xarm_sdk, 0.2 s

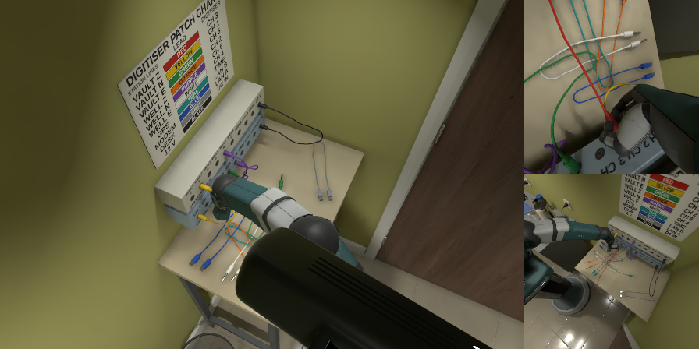R 381 624 969, 69 43 -58, -65 1 -76, 1, tips 19 34 106, 19 57 108, 6 45 63. Base. Camera -107 192 2004, 49 29 -82, 46 -89 -4
arm.set_servo_cartesian([380.8, 623.6, 968.7, -127.6, 16.5, -70.2])
arm.set_gripper_position(12)
arm.move_thumb(19.2, 34.3, 105.8)
arm.move_index(18.5, 56.7, 107.6)
arm.move_middle(6.3, 44.6, 62.6)
base.move(0.0, 0.0, 0.0)

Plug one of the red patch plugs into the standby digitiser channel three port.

arm.set_servo_cartesian([382.9, 623.7, 967.7, -127.9, 16.0, -70.4])
arm.set_gripper_position(0)
arm.move_thumb(19.3, 49.9, 97.0)
arm.move_index(22.3, 40.6, 96.9)
arm.move_middle(6.2, 44.6, 62.6)
